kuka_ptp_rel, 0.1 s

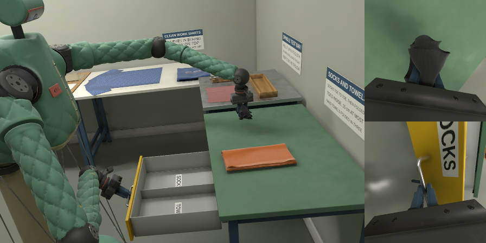R joints 36 38 -111 130 -28 -98 14, 367 -72 720, 77 0 -64, 64 0 77, 10. L joints 84 36 -103 69 91 -72 -51, 955 303 899, 1 0 -100, -100 -9 -1, 22. Torso joints 764. Base. Camera 709 -1234 1617, -5 90 -43, 99 0 -11

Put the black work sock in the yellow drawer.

R: PTP_REL {A1 0.05, A2 0.02, A3 0.04, A4 0.12, A5 0.08, A6 -0.05, A7 -0.07}
R: GRIP(0.0)
L: PTP_REL {A1 0.66, A2 0.25, A3 -0.03, A4 1.20, A5 0.10, A6 -0.49, A7 0.88}
L: GRIP(12.0)
SET_torso({t1 -1.2})
